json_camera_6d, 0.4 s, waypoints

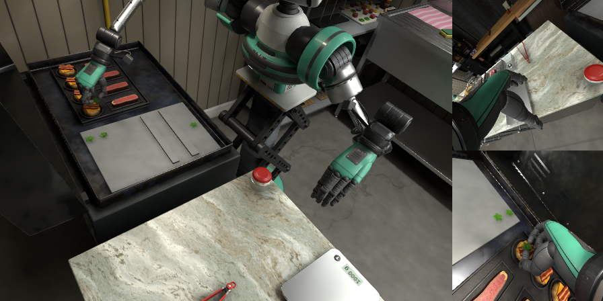R -450 -168 1164, -13 68 72, -56 55 -62, 10, tips 18 29 106, 18 63 107, 6 44 68, -10 41 61, -21 40 55. L 269 90 873, -14 68 72, 76 -40 52, 96, tips 15 12 123, 21 -106 124, 4 -106 125, -13 -107 122, -28 -104 102. Base. Camera 848, 14 -68 -72
{"right": {"position": [-0.450, -0.168, 1.164], "rotation": [0.818, 0.486, -0.309, -0.560, 0.546, -0.623], "gripper": 0.010, "thumb": [0.018, 0.029, 0.106], "index": [0.018, 0.063, 0.107], "middle": [0.006, 0.044, 0.068], "ring": [-0.010, 0.041, 0.061], "little": [-0.021, 0.040, 0.055]}, "left": {"position": [0.269, 0.090, 0.873], "rotation": [-0.640, -0.617, 0.458, 0.756, -0.399, 0.519], "gripper": 0.096, "thumb": [0.015, 0.012, 0.123], "index": [0.021, -0.106, 0.124], "middle": [0.004, -0.106, 0.125], "ring": [-0.013, -0.107, 0.122], "little": [-0.028, -0.104, 0.102]}, "base": [0.000, 0.000, 0.000]}

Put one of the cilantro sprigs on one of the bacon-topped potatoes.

{"right": {"position": [-0.474, -0.168, 1.169], "rotation": [0.817, 0.488, -0.306, -0.559, 0.545, -0.625], "gripper": 0.008, "thumb": [0.018, 0.029, 0.106], "index": [0.018, 0.061, 0.107], "middle": [0.006, 0.044, 0.069], "ring": [-0.010, 0.041, 0.061], "little": [-0.021, 0.040, 0.055]}, "left": {"position": [0.269, 0.090, 0.873], "rotation": [-0.640, -0.617, 0.458, 0.756, -0.399, 0.519], "gripper": 0.096, "thumb": [0.015, 0.012, 0.123], "index": [0.021, -0.106, 0.124], "middle": [0.004, -0.106, 0.125], "ring": [-0.013, -0.107, 0.122], "little": [-0.028, -0.104, 0.102]}, "base": [0.000, 0.000, 0.000]}
